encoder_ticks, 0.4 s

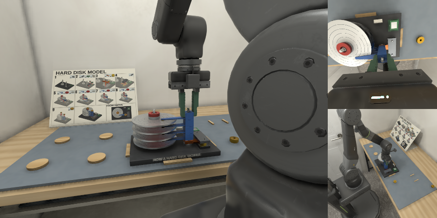R joints -2 24 113 0 44 13, 400 -51 131, 0 0 -100, -18 -98 0, 25. Torso joints 476. Base. Camera -23 175 261, 92 -32 -24, -34 -94 -3
2020,2317,3333,2048,2544,2191,25,476,0,0,2048

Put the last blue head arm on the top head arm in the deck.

2019,2317,3332,2048,2545,2190,41,476,0,0,2048
